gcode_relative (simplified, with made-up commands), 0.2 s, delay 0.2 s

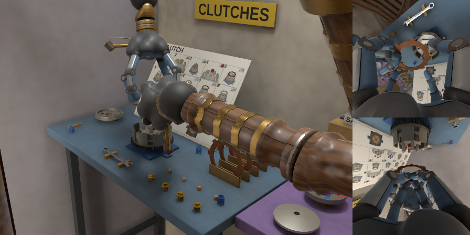R 598 159 994, 67 66 -33, -32 67 67, 1, tips 0 -10 177, 10 -1 177, -1 11 177, -11 1 178. L 637 199 1002, -26 -26 -93, -3 96 -26, 126, tips 0 73 179, 72 0 179, 0 -73 179, -73 0 179. Base. Camera -146 -354 1307, 80 48 -36, 52 -86 1

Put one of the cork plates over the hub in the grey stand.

T1 G91 G1 X0.0 Y0.0 Z0.0 A0.0 B0.0 C0.0 S0.0
T2 G91 G1 X0.0 Y0.0 Z-0.8 A0.0 B0.0 C0.0 S125.7
